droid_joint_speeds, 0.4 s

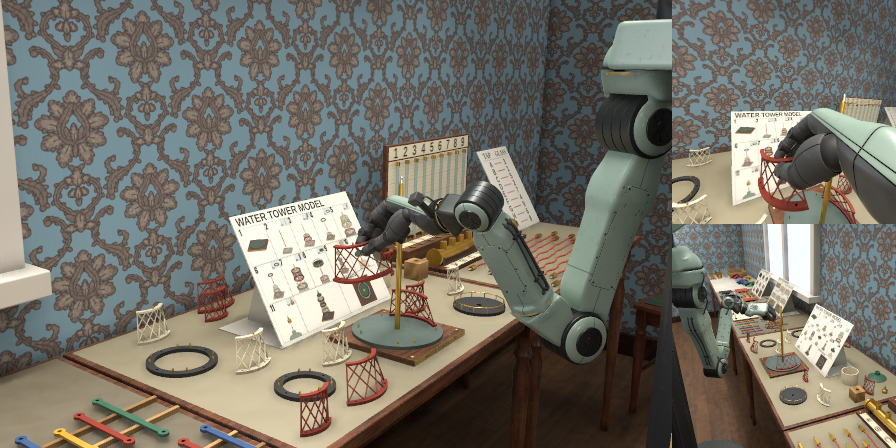R joints -74 10 136 -61 -96 68, 399 374 998, 54 40 -74, 83 -40 39, 0, tips 19 50 148, 30 70 150, 7 61 148, -14 52 68. Torso joints 528. Base. Camera -655 1229 1348, 79 -58 -22, -59 -81 1

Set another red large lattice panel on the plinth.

[-0.07, -0.41, -0.30, -0.30, 0.04, 1.25, 1.00, 0.000, 0.000, 0.000, 0.000, 0.000, 0.000, 0.000, 0.000, 0.000, 0.000, 0.000, 0.000, 0.000, 0.000, 0.000, 0.000]
